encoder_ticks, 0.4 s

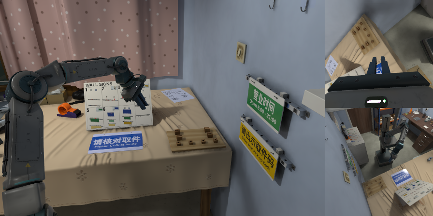R joints -25 41 -65 78 24 60 78, 644 -217 317, 21 -40 -89, -89 31 -35, 13. Torso joints 454. Base. Camera -312 -356 763, 90 5 -43, 4 -100 -3
1769,2509,1304,2934,2322,2726,2931,13,454,0,0,2048

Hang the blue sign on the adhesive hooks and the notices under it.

1867,2563,1562,2914,2231,2541,2975,13,454,0,0,2048
